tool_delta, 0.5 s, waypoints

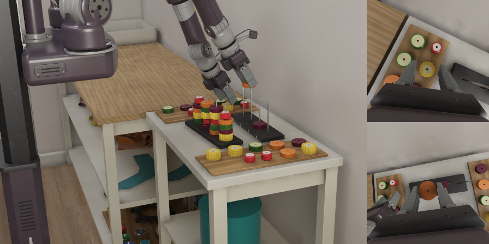R 197 481 1768, 47 87 16, 32 0 -95, 45. L 137 586 1933, 42 87 27, 54 -1 -84, 56. Base. Camera 638, -1 33 94, 100 4 0

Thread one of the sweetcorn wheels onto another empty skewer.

R499500519500500500498 L487500522500500500500 B500500500
